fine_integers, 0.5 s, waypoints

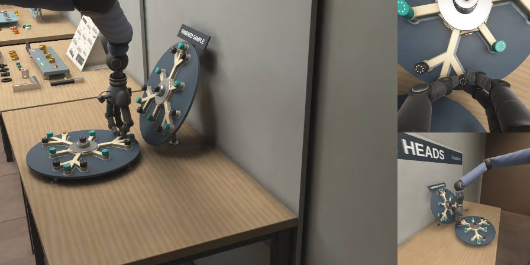R 691 -445 70, 2 6 -100, 25 97 7, 8, tips 0 -21 175, 15 10 177, -15 8 177. Base. Camera -594 -1781 822, 73 56 -39, 60 -80 -2
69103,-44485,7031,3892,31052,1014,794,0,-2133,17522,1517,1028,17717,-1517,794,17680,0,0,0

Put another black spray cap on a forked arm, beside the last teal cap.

69115,-44421,7022,3896,31063,1031,1597,0,-2640,17480,1517,1464,17672,-1517,1235,17671,4,4,2
